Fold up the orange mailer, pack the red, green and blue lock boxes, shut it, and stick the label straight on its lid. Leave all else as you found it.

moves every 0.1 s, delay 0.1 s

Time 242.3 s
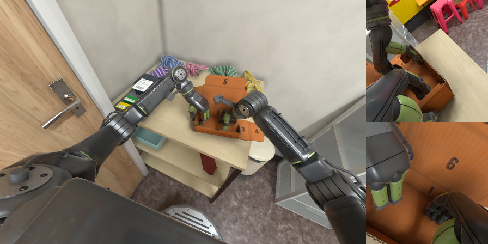C551 R541623348480597484518519596054t515513624i521583625m504581623r488579620l473585609e589590271 L515622355498600495410500543018t516468625i524433625m506438625r490459564l479461558e443593322

Rt500493500m500514502r500515500
Rt500493500r500514501
R500506498t500493500m499512503r499513501
R500506498t500492500i500499500m499512503
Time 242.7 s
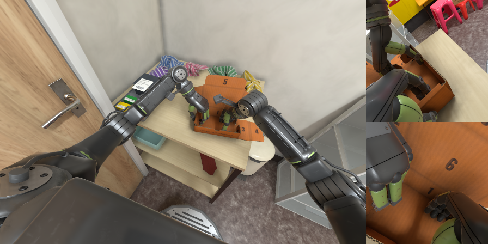C551 R541623349480597485518519596059t515512624i521586625m504584624r488586621l473587609e589590271 L515622355498600495410500543018t516468625i524433625m506438625r490459564l479461558e443593322

R500506498i500498500
R500506498r499509501
Rt501492500m499511502
R500506498t501492500r498507501
Rt501491500m500511502r498506501
R501506497m500510502r499505500
R501506497r499505500
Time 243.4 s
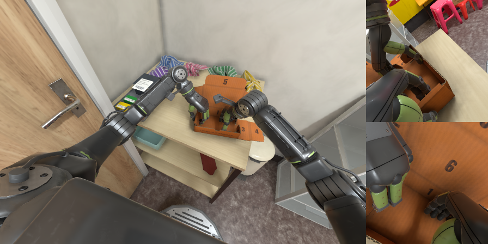C551 R541622349480597485518519597060t515510625i521585625m504585625r487589622l473587609e589590270 L515622355498600495410501543018t516468625i524433625m506438625r490459564l479461558e443593322

Rr499504500
R500506497t500491499r499503500
Rr499502500
Rt500497499i500497500m500502501r499499500l500498500
Rt500502500m500501500r500494500
R500507497t500508500i500495500m500498500
Rt500513500i500494500m500496500
Rt500511499i500494500m500495500
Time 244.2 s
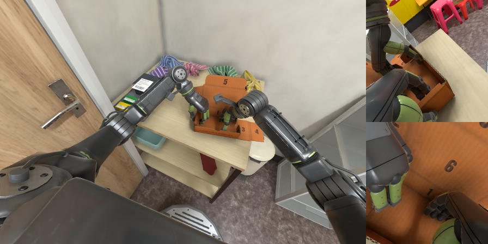C551 R541622349480597485518519597053t515514624i521580625m504584625r487585622l473584609e589590270 L515622355498600495410501543018t516468625i524433625m507438625r490459564l479461558e442593321

R500507496t500495500i500502500m500497500r500496500
R500499499500500500500 L500499499
Rm500501501r500496500
hold
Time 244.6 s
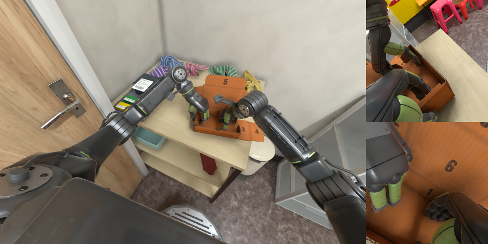C551 R541622349481597486518518597052t515514624i521580625m504581625r488582621l473584609e589590270 L515622355498600495410500543018t516468625i524433625m507438625r490459564l479461558e442593321

Rr499500500
Rm500501500r500501500
R500501498
R499505497498500501500
R499507496
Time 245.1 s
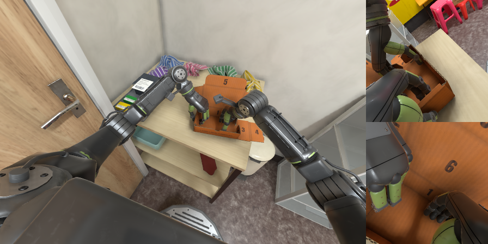C551 R541623349480597485518519597054t515512624i521581625m504581625r488582621l473584609e589590270 L515622354498600495410500543018t516468625i524433625m507438625r490459564l479461558e442593321

R499507496498500501500
hold
Rm499501501r500500501
R499508496m499502502
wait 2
R499507496r500501501
hold
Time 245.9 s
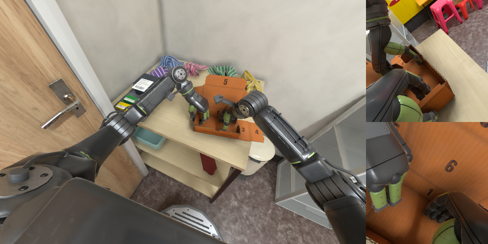C551 R541623349480597485518518597054t515512624i521581625m504581625r487582622l473584609e589590270 L515622355498600495410500543018t516469625i524433625m507438625r490459564l479461558e442593321

Rm500503502
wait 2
L500500498500496500500t499495499i499502500m500502499
Rm499504502 L499502496500489501500t500492497i499503499m500504498r500500497l500500498
L497503495500484502500
Rr500502501 L496504494500483502500t502492498i500502499r500500497l501499498
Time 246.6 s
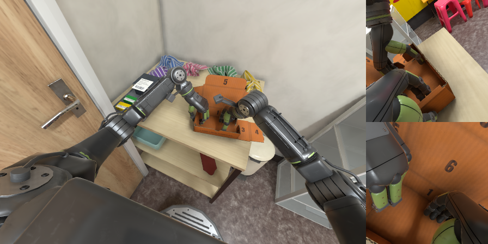C551 R541623349480597485518518597054t515512624i521581625m504581625r487581622l473584609e589590270 L515622354498600495406500533016t514468624i523435625m507439625r490459563l478461557e439595319

L497504494500487501500t503490498i500503500m499505499r500499497l501499498
Rm500505502 L497504496t504485496i500505499m499507497l501499498
Rr500502500 L498504498499498500500t505484495m499508497r500499498l500500498
Lt505489497i500501500m500506498r500500498l500500498
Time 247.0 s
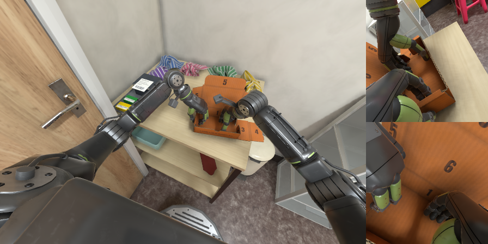C551 R541622349480597485518518597054t515512624i521581625m504580625r488581622l473584609e589590270 L514623353498600496402499519011t513466624i523439624m506440624r490457559l479459554e437597318

Rm499506502 Lt505493498i500498500m500504498r500500498l500499498
Lt505495499i500497501m500503499l500499498
Rr500503500 Lt504497499m500502499r500501500
Rm499507502 Lt503498500i500498501m500501500r500502501l501501501
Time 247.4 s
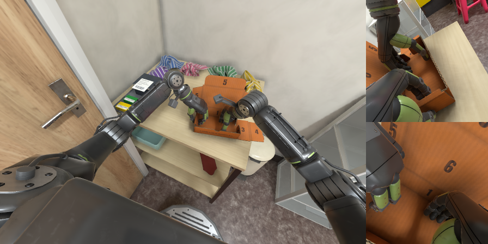C551 R541622349479597485518518597053t515512624i521581625m504580625r487581622l473584609e589590270 L514623353498600496402499519012t514466624i523437625m506440624r490456557l478459552e437597318

R500507497 Lt502498500i500498500r500502503l501501502
Lt501499500r500502504l501501503
Rm500507502 Lt501496499r500501504l500501503
L498503498t503484495i500506499m500507497
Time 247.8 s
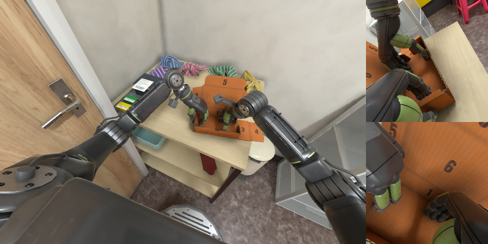C551 R541622349479597485518519597054t515512624i521581625m504581625r488583621l473584609e589590271 L514623353499600496402499519015t515467624i523435625m506439625r490459559l479460554e437597318

Rm500508502 L498502499t504471487i499513496m499514493r500500501l500499500
Lt506463481i498517494m499519490r500499499l501499498
L499503499i498512495r500499498
Rr499501501 L499503499t506464480m498516491l500499498
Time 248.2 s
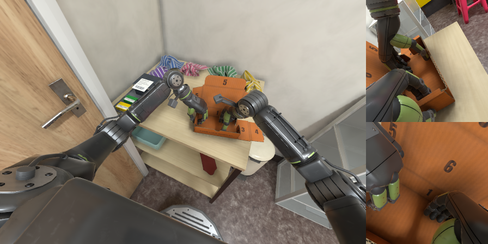C551 R541622349479597485518519597054t515512624i521581625m504581625r488583621l473584609e589590271 L514623353498600496402499519004t515463623i523444623m508444623r490457559l479459554e437597318

Li499508497l500499498
Rm499509502 L500503499r500501499
Lt505465481
Lr500501499l500500499
Rm500509502
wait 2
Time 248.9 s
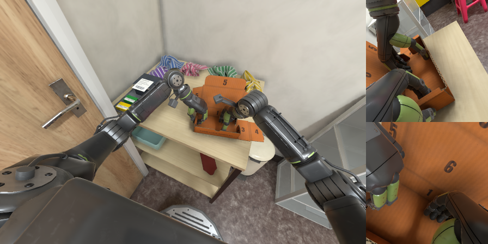C551 R541622349480597485518519597054t515512624i521581625m504581625r487583622l473584609e589590271 L514623353498600496402498519003t516463623i523444623m509445623r490456557l478459551e437597318

Rr499500500 L500504498499499501500t505471486i499505498m496513493r500501499
Rm500510502r499500500 L501505498500499504500t504477491i499501500m496510495
Rr500499500 L501507499500499506500t503481493i499499500m497508496
L501510499t503484494i500498500m499507497
L500512499t503486495m499506497
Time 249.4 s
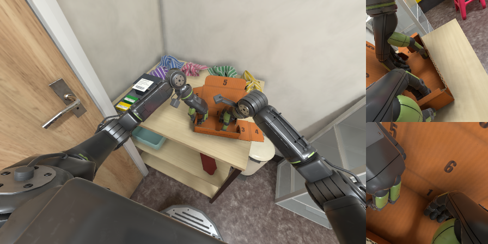C551 R541622349480597485518519597054t515512624i521581625m504581625r487583622l473584609e590590271 L514623354492600497402493519004t515463623i523443623m506444623r490457556l478459551e438596319

L500513499t501487495m500503499
L500514499t501488496
L499515499m500502500
L499515499t501489497i500499501
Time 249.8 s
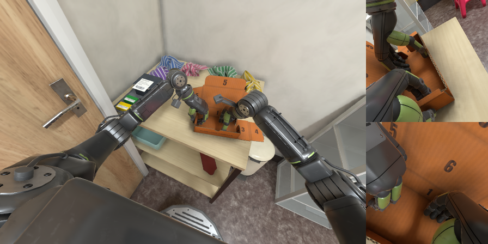C551 R541622349479597485518519597055t515512624i521581625m504582625r487582622l473584609e590591271 L515623354493600498402493518006t515464623i523442623m506444623r490457555l478458551e438596320

Rm500508502 L499516499
hold
hold
R500503499 L499510499t500490498m500501500r500500502
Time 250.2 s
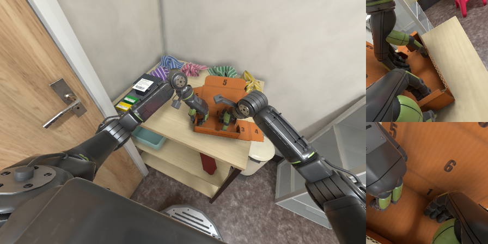C551 R541622349479597485518519597055t515512624i521581625m504582625r487582622l473584609e590591271 L515624354493600499402493518008t516466624i523441624m506444623r490457554l478459551e438596320

R500498499 L499505499t500496499r500500501
R501489500500500501500m500506502 L500505499t500501500i500499500m500499500
R501478500502501502500t500494500i500507500m500511500r500506500l500505500 Lt500502500m500498500
R502468499504501502500t500482500i500518500m500514498r500518500l500511497 Li500501500
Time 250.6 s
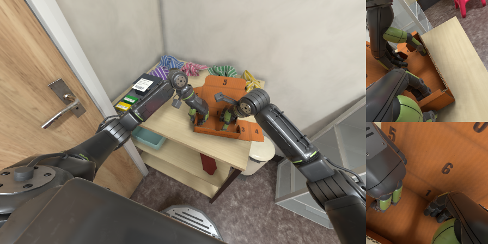C551 R541618348478596486518518597061t515511624i521583625m504591627r487583622l473586610e590589270 L515624353492600498402493518012t516468625i523440624m506442624r490457554l478459551e438596319

R503465497506501503500m500510498r500516500l500510497
R507472493508502506500i500510500m500504499r500510499l500508497 Lt500499499
R512482489508502509500l499507497
R519488485508502510500m500499500 Lt500498499m500501499
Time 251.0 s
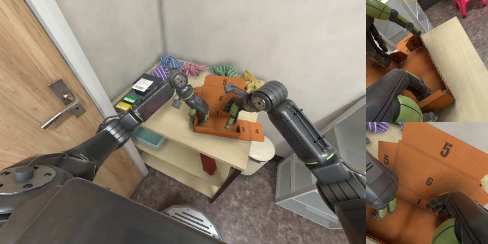C551 R544606346470595497520509598091t515494624i521599625m504600625r487599621l473597606e596589266 L515624353492600497402493518012t515469624i523442624m506441624r490457554l478459551e438596318

R523491482508502510500t500495499i500505499m500505500r500507500l499507497
R524494482508502510500t500485494i500516493m500517494r500516495l499515490
R524498484507501511500t500485493i500515493
R527501487505501512500r500510495 Lt501497500m500501500
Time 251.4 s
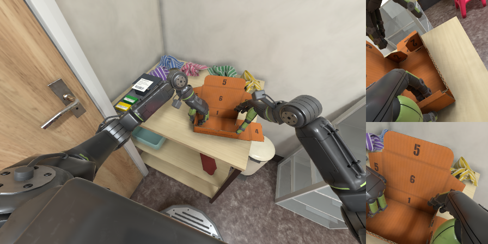C551 R554603339455589509521501598096t515482620i521612620m504614621r487613618l472610598e604593250 L515624353492600497402493518012t515469624i523442624m506442623r490457554l478459551e438596319

R531504490503500513500
R532508493502500513500
R531510495502500513500t500497498i500506495m500506495r500506495l499507494
R525510499503500513500t499488492i500514488m500513489r501510492l498511489e505501480 Lt501497499m500502500
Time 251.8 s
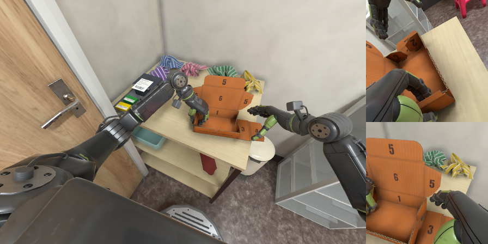C551 R567606336439578513521501598096t515477617i521617617m504618618r487618614l472614595e609595236 L514624353492600497402493518012t516469624i523442624m506442624r490457554l478459551e438596319

R518511503504500512500t499487490i500513490m500511491 Lt501496499
R511514506505500511500t500491492m500507494r500509493l499505495
R505516509507499511500t501496495l499504495
R501519511509499510500
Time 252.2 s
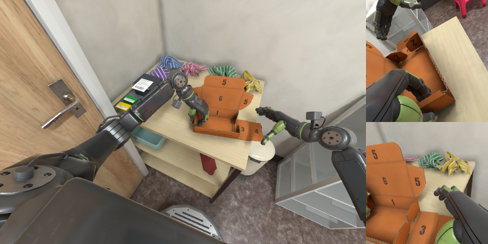C551 R573612339426564518521496598096t515464607i521630607m504630609r488630605l470623586e607598232 L514624353492600497402493518011t516469624i523442624m506442624r490457554l478458551e438596319

R499521512509500510500r500501499 Lt501496499m500501499r499500501
R494522511508500509500
R489520509507500508500
R486513508504500505500 Lt501495498m499501499
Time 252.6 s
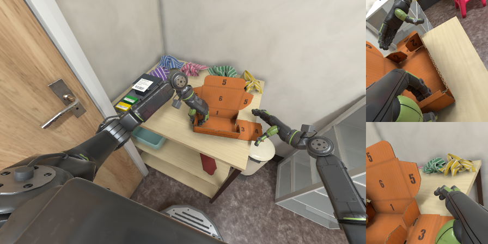C551 R570621344417550525521487597096t515463606i521630607m504630608r488631604l469625583e598607233 L514624353492600498402493518011t516468624i523442624m506442624r489457554l478459551e438596319

R485507507
R490502504 L498503499
R496500501
Lr500500502
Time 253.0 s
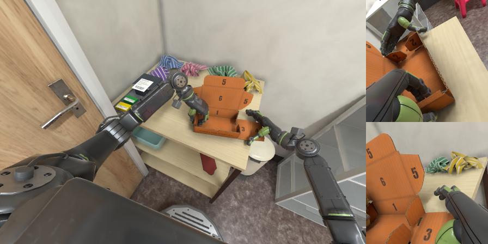C551 R567623346416549525521487597096t515463606i521630607m504630608r488631604l469625583e596609235 L515624353492600498402493518011t516468624i523442624m505442623r489457554l478459551e438596319

hold
R498499500 Lt501495499m501501500
R493499501 Lr501500502
R486499502
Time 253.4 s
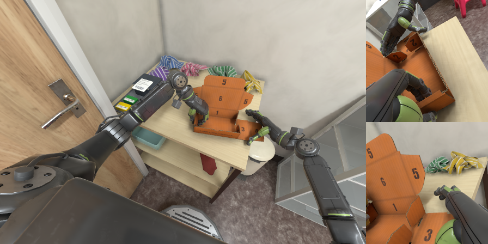C551 R565623347417549525521487597096t515463606i521630607m504630608r488631604l469625583e595609235 L514624353492600498402493518011t516468624i523442624m506442624r490457554l478458551e438596319

R480500504
R476500505500499500500 Lr500501501
R479499504
R486499503t500504505i500493506m500494505r500494505l501495506 Lt501494499r499501501
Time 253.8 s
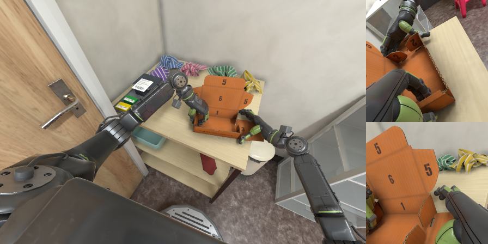C551 R557623349416549524520487597096t515463606i521630607m504630608r488631604l469625583e593610238 L514624353492600498402493518011t516468624i523442624m506442624r491457554l478458551e438596319

R493500501502500499500t500512511i500486511m500488510r500488510l502490511
R499499498503500499500t500510508i500486510m500488509r500488510l502491510
R500499497503500500500t501499498i500495503m500488508r500488509l501490509
R500499498503500500500t501498497i500497501m500497502r500493504l501494505
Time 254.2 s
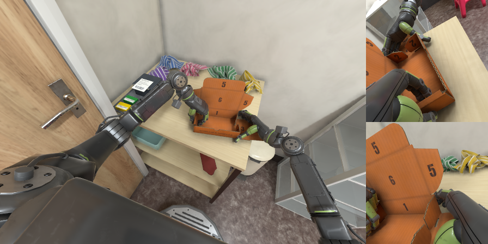C551 R556623349417549526520483596096t515470612i521619616m504616619r488618616l472614595e592611237 L514624353492600497402492518011t516468624i523442624m506442624r490457554l478458551e438596319

R501499498503500499500t500501500i500496502m500503498 Lr500500502
R502499497503500499500t500504503i500495503m500504497
R502499497503500499500t500504503r500500501
R502498497503500499500t500503502i501496502m500499500
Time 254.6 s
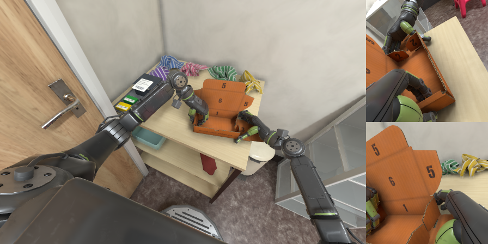C551 R557623348417549528520479596096t515471613i520616618m504618617r488614617l473609599e591612236 L514624353492600498402492518011t516468624i523442624m506442624r490457554l478458551e438596319

R502498497504500499500r500499501l499501499
R502499497503500500500 Lm499501499r500500501
R501499498502500500500t500501501i500498501l499501499
Rt500502501 Lt500493498
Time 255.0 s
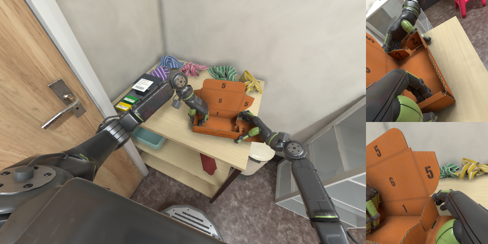C551 R557623347418548530520474595096t515473614i521615619m504617618r488613618l472608600e590612234 L514624353492600497402492518011t516468624i523442624m505442623r490457554l478458551e438596319

Rt500502501i500498501m500499501 Lm500501500
Ri500497501r500499500
Rt499502501m500499501l499502499
Rt499503502i500495503m500497502r500497502l499500500
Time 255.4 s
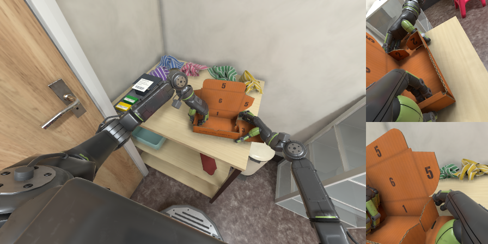C551 R557622347418548531520474595096t516476615i521613619m504617619r488612618l472607600e590612234 L514624353492600497402492518011t515468624i523442624m505442623r490457554l478458551e438596319

Rt500503502m500497502r500497502 Lt501492498
R499498500498500500500t500504502i500494503m500496502r500496502l500498501 Lr499501501
R497497500497500501500t500504501i500492503m500496502r500496502l500497502 Lm501501500
R496496500496500501500t501504502i500491504
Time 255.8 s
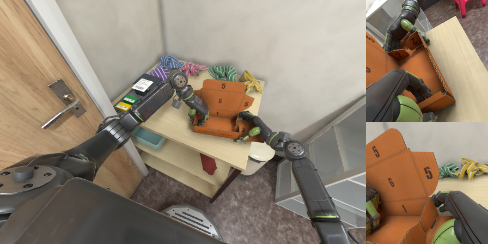C551 R557622347418548530521477595096t514479618i521613620m504612621r488608621l472606601e591612235 L514624353492600497402492518011t516468624i523442624m506442624r490457554l478458551e438596319

R495497500496500501500m500498502r500498501
Rt504503501l499500500
R496499500499499500500 Lr500500501
hold
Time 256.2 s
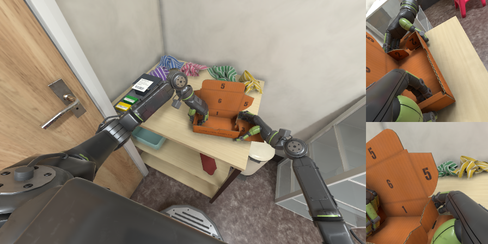C551 R557621348417548529521480596096t514480618i521613621m504610623r488606622l471606601e592611235 L514624353492600497402492518011t516468624i523442624m507442624r489457554l478458551e438596319

Lt501492498
Lm499501500r500500501
hold
Lt500496499i501501501m500498501r500503513l501502509
Lt500499500m500497501r500503512
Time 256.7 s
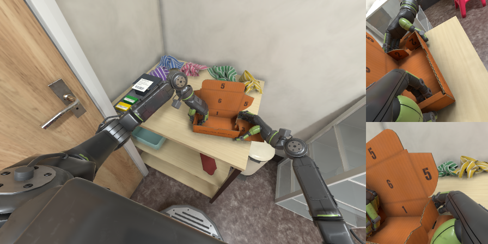C551 R557621348417548529521480596096t515480618i521613621m504610623r488606622l471606601e592611235 L514624353492600497402492518011t516468624i523442624m506442624r490458555l478459553e438596319

Ri499493503l501500500 Lt499500500i500502501
Li500504501
Lt500497499i499500500
Rt501502501i500492503 Lt501481495i499506497m500506498r500500504l501500499
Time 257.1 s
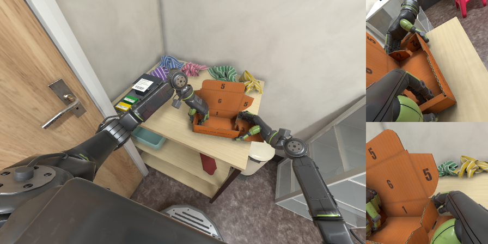C551 R557621348417548529521480596096t516480618i520613621m504610623r488606622l472606601e592611236 L515624353492600498402493518015t515471625i524443626m506439625r490460561l478461560e438596319

Lt503466487i497512494m500513494r500499501l501500497
Lt505458479i497518491m499517491r500499499
Lt505459479i497516492m499513493r500499498l501500497
Lt505459479i497511495m500509496r500500498
